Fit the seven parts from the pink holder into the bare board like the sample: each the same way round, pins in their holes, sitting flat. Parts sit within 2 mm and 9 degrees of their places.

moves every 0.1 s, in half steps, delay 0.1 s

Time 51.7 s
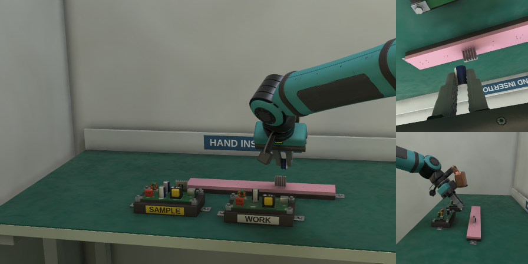C514 R547600568521576562406499533014

R435500418499612498500
R429506408499626498500
R421518401499630499500
R427534408497618498500
R443548427496590498500
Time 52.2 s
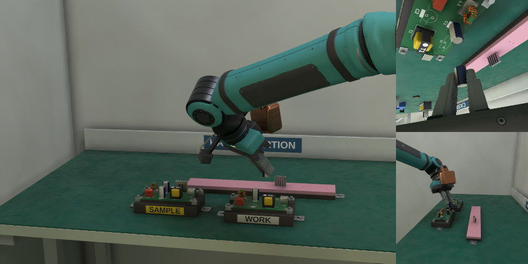C514 R534600553557576532454498589014

R463552452496560499500
R481544472496534499500
R492530487
R496516494
hold
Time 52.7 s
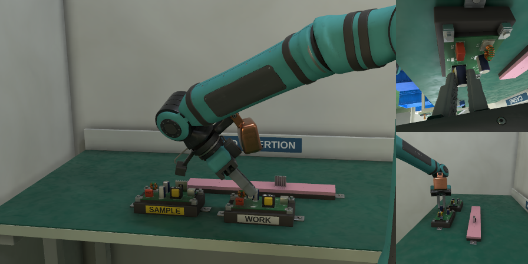C514 R527609543566575504494500600014

hold
hold
hold
R506500498
R510504498
R512506499
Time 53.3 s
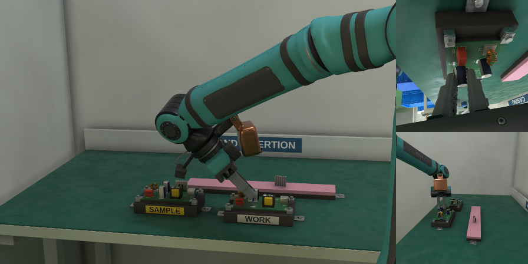C514 R527610543566575503495500600014

R510506498
R506506498
R504506498
R502508498
R500508496
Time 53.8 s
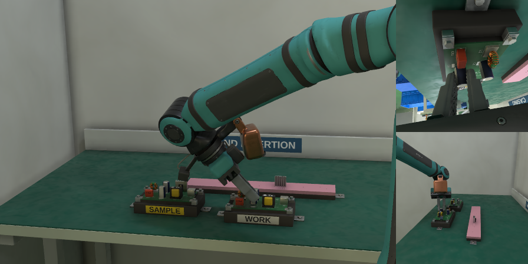C514 R528612543566575503495500600014

R500506498
hold
hold
hold
R500500498500500500510
hold
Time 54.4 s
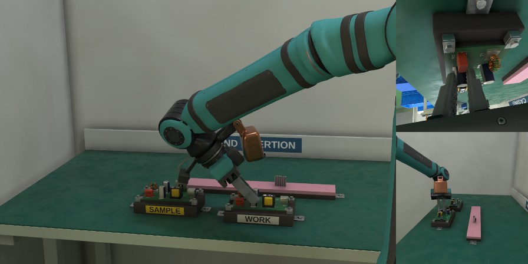C514 R528613543566575503495500600014

hold
hold
R502492496
R502484498
R502468498
R500450498
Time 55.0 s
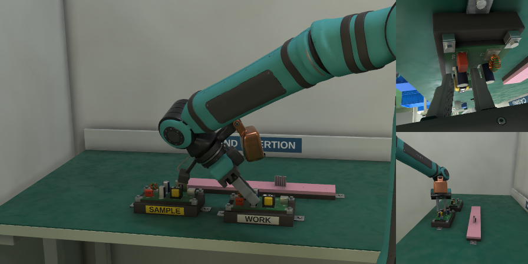C514 R528612543566575503495500600024

R504444504
R511454519502504500500
R526470549500510500500
R540486588500516500500
R554494620500522500500
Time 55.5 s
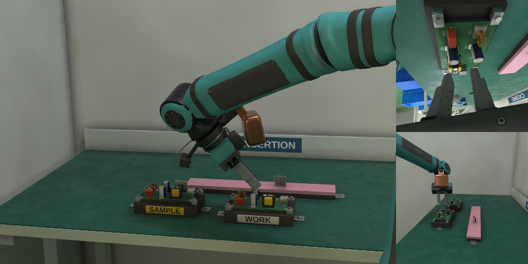C514 R530604546566576502497500600024

R565500640502526500500
R570510646502528498500
R569522644502526498500
R559530621502522498500
R543528587502516500500
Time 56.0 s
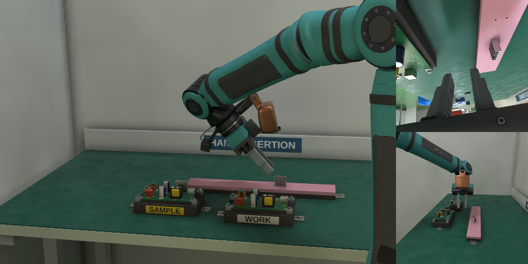C514 R541605572565576490514501599024

R525520550
hold
hold
R502500502
hold
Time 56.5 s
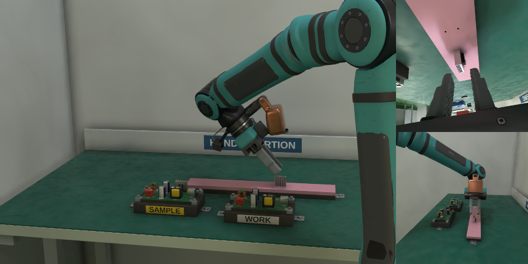C514 R547609584564576486521500598024

hold
hold
R505508497
R511518496
R515530495
R513534495
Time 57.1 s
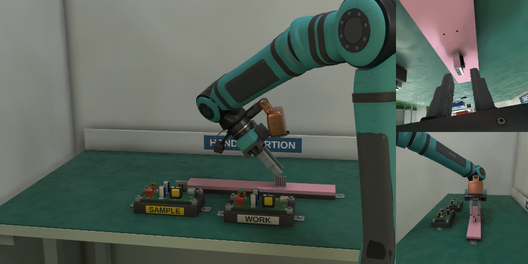C514 R548611584564576486521500598024

R509530496
R505520497
R503510497
hold
hold
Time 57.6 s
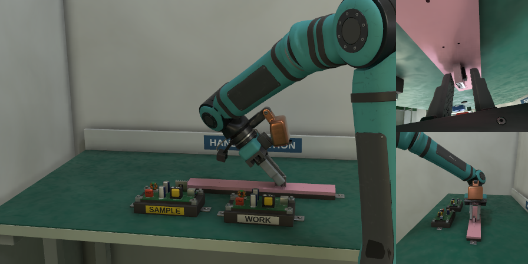C514 R549616584564575486521500598024

hold
R502498498500500500476
hold
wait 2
R500496498
R500488498
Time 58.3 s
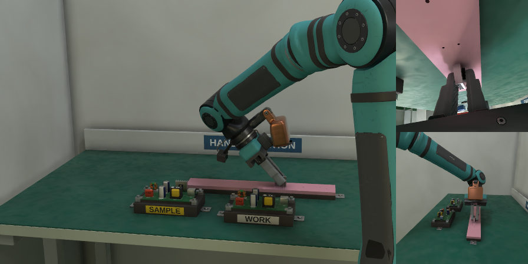C514 R549616584564575486521500598013

R502476498500496500500
R501454496500480500500
R502434491500458500500
R500428488500426500500
R498434484502398500500
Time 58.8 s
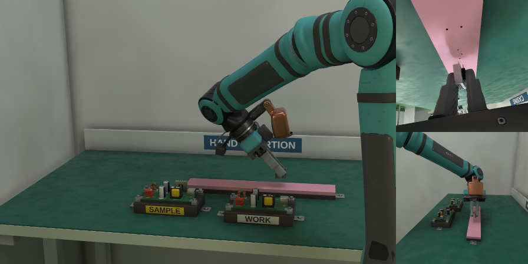C514 R549610583565575494508500600013

R496454482502376500500
R490474479502364500500
R484488476502358501500
R480496474502358501500
R480498471502368501500
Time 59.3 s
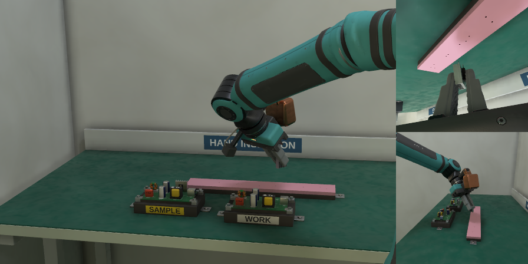C514 R548603580547576545431501572013

R480498470501382502500
R481496467503396501500
R483496466503410501500
R484496465502420502500
R486498463502428502500
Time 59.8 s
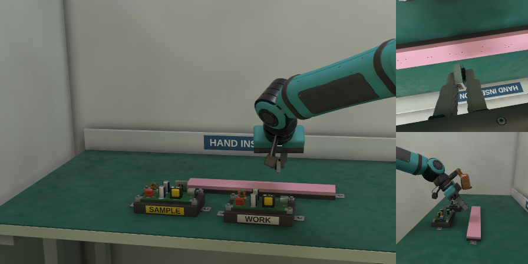C514 R544603574503576565400501504013

R486498460502434502500
R488496459502436502500
R488496457500438500500
R488498455500438500500
R487498454500436500500
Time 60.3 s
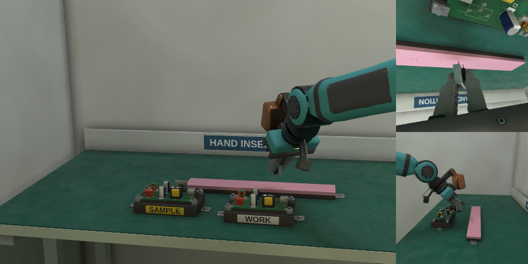C514 R542603566474576560408500460013

R486500455502430501500
R485504459502426501500
R485510459502420501500
R486524458499410501500
R488534457499404501500
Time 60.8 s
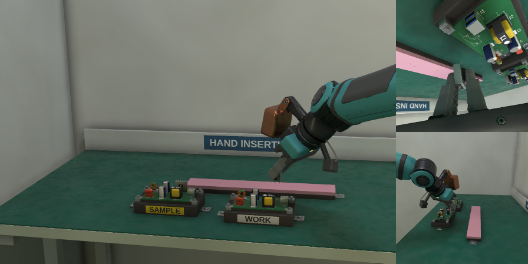C514 R540604558449576541437500422013

R491534463500418503500
R495528473499442503500
R498516484500466500500
hold
hold
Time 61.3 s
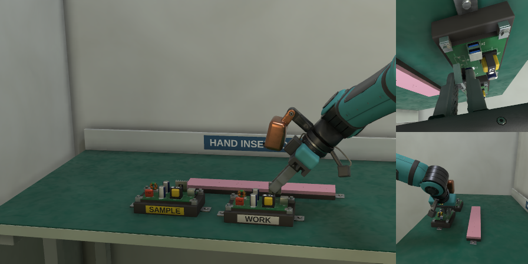C514 R538610552436575515477500403013

hold
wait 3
R494502499
R488504501
R486506501
R490506500
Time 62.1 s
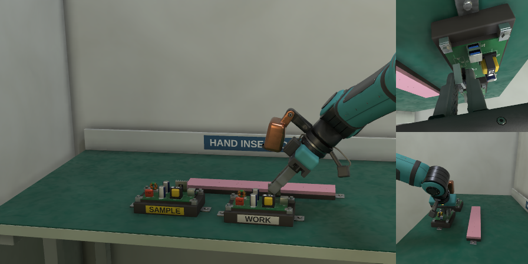C514 R538610552436576514479500402013

R494506499
R498506498
R498508498
R500510498
hold
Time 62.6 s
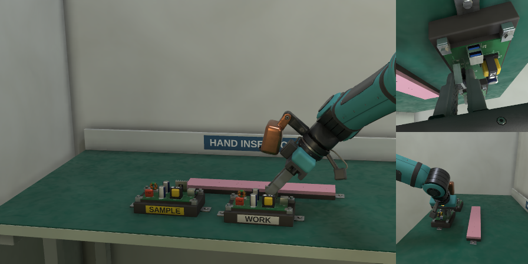C514 R536612552436576514479500402013

R500504498
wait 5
R500500498
hold
hold
R500500498500500500510
R500500498500500500509
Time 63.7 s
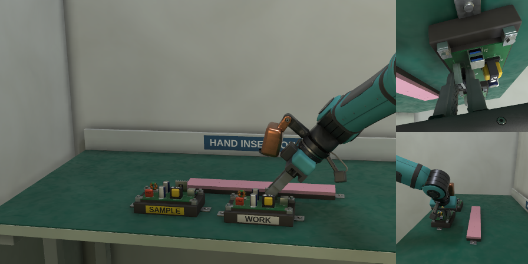C514 R536613552436575514479500402013

hold
hold
R500494500
R500486500
R503468497
R508444492
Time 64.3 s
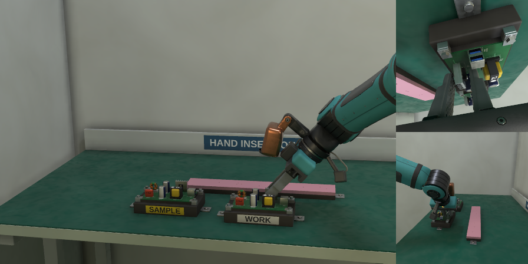C514 R536613552436575514479500402022

R519424486
R531412481
R540410475
R542414475
R538430475500500500540
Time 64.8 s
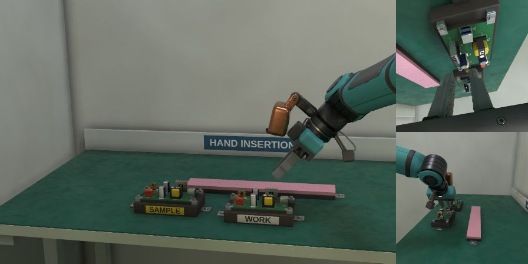C514 R541599550436575514479500402022

R527452482500500500540
R516476488498500500540
R507490496500500500528
hold
hold
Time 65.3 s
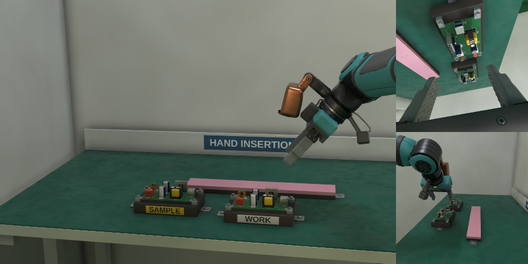C514 R546590547436575514478500402070

hold
hold
hold
hold
hold
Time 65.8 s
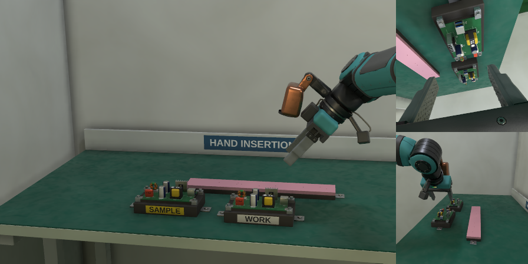C514 R546590547436575514478500402070

hold
hold
hold
hold
hold
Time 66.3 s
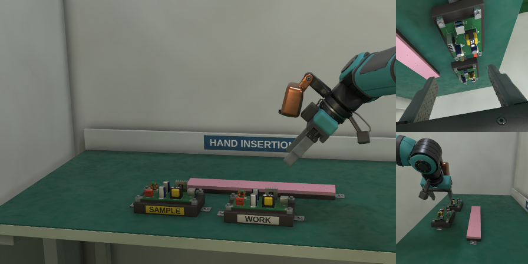C514 R546590547436575514478500402070

done
